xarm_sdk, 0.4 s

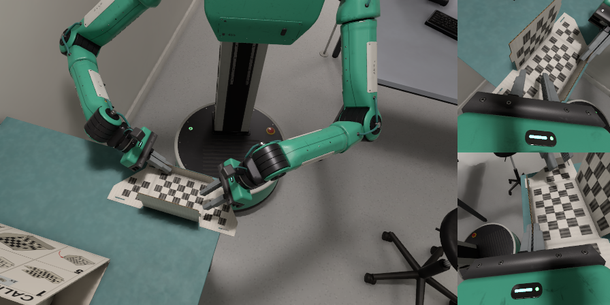R 474 -254 26, 23 76 -61, 96 -29 0, 1. L 585 -142 56, 15 -70 -70, -98 -21 0, 31. Camera 962 -167 879, -53 9 -84, 3 100 9
right.set_servo_cartesian([474.0, -254.0, 25.7, -179.5, -52.2, 72.6])
right.set_gripper_position(10)
left.set_servo_cartesian([585.5, -141.8, 55.7, 179.9, -45.4, -77.7])
left.set_gripper_position(236)

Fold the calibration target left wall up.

right.set_servo_cartesian([472.7, -256.2, 26.8, -179.2, -58.0, 72.4])
right.set_gripper_position(0)
left.set_servo_cartesian([642.4, -67.3, 58.0, 180.0, -53.6, -76.3])
